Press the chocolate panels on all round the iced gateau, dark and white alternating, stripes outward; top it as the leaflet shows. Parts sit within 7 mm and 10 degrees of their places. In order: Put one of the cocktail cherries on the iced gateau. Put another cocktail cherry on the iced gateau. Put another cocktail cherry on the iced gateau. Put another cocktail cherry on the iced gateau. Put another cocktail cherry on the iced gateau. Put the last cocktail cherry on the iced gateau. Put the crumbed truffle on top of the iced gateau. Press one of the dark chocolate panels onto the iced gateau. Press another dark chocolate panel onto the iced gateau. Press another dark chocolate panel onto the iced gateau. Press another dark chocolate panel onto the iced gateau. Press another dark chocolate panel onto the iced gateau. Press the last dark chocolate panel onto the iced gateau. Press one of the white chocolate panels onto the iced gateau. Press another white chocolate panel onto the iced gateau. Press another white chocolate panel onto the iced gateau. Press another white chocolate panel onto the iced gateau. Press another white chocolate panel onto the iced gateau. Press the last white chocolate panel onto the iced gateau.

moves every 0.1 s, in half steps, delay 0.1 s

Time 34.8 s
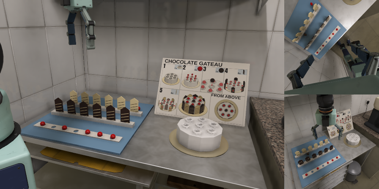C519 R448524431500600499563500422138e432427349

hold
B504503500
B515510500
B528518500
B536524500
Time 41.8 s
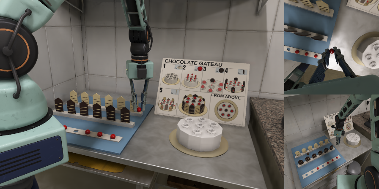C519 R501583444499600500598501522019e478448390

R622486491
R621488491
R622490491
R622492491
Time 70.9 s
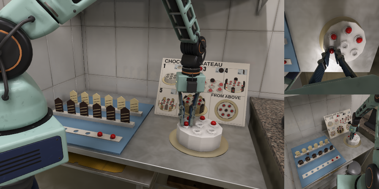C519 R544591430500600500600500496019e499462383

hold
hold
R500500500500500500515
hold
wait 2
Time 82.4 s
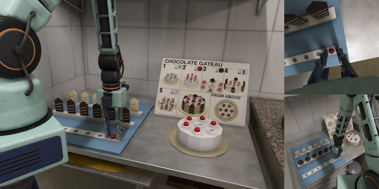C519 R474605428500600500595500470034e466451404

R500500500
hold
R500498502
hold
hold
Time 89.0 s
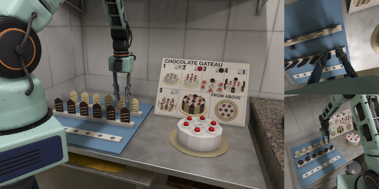C519 R476584471500600500595500469034e465453406

R393504559
R393504559
R391506561
R393508561
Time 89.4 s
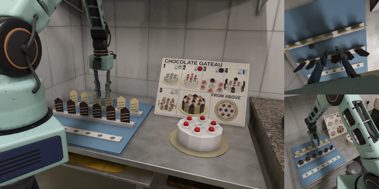C519 R453584484500600500595499469034e454458415

R400510556
R417516546
R440518532
R472512517
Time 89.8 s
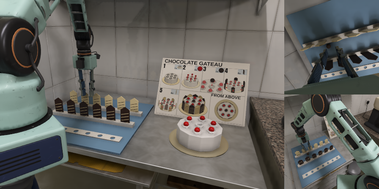C519 R433587495501600499595499469034e442466423

hold
R500500500
hold
R500504500500498500504
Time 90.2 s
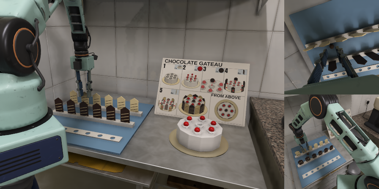C519 R431588496500600500595500469034e440468425

R500524498
R499548494
R499562494
R500558498
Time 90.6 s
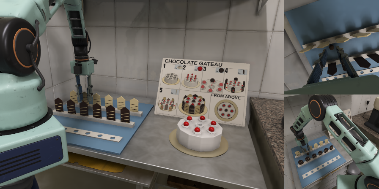C519 R430597495500600500595499470038e440473427

R500542500
R500528500
R500512500
hold
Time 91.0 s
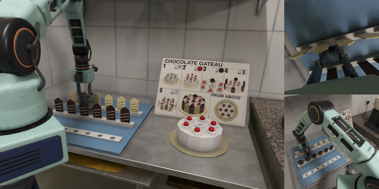C519 R431604495500600500595499470038e440476429

hold
R500500500502500500484
hold
hold
hold
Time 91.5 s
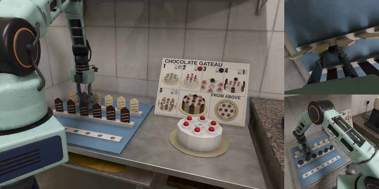C519 R431604495500600501595500470026e440476429

R500496498
R509472494
R525450489
R559446474
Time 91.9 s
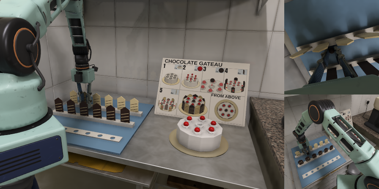C519 R431602495500600500595500470023e440474428

R589456456
R607468447
R608478445498500502500
R610482446
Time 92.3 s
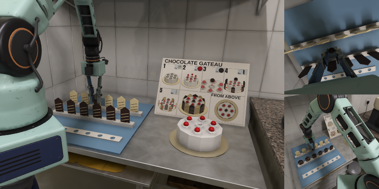C519 R448592487500600501595500470023e450463420

R610484446e562476460
R610486444e560480460
R610486446e556482459
R610486446e552486458
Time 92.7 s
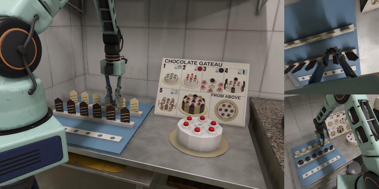C519 R472588474499600501595501470023e463457411

R607486447e550490459
R612486444498500498500e548492459
R612486444
R610486444
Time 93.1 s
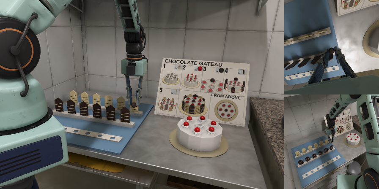C519 R496585462500600500595501470023e475455402

R610484446
R612484446
R612486444
R608488445
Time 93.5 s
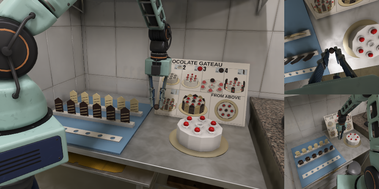C519 R520582450500600500596500470023e485455393

R608488445
R608488445
R605492449
R584502459
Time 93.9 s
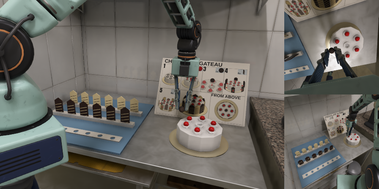C519 R544579438499600500596501470023e495459385

R560510470
R530508484
hold
hold
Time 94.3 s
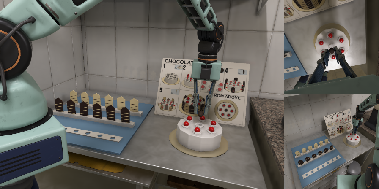C519 R558580431499600500595501470023e501464382

hold
R502520502
R502540502
R502546502
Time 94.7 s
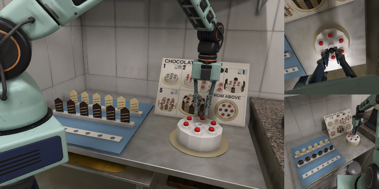C519 R558583431500600500596500470023e502466383

R500538500
R500528500
R500516500
R500508502
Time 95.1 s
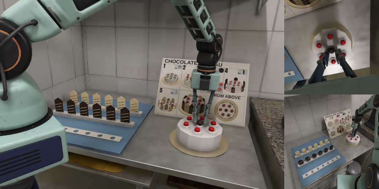C519 R558590431500600500595500470023e504470384

hold
hold
hold
R500504500500500500515
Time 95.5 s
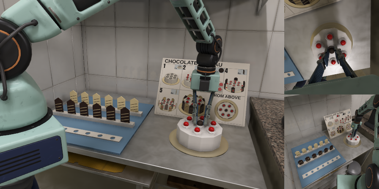C519 R558590432500600500595500470023e504470384

hold
hold
hold
hold
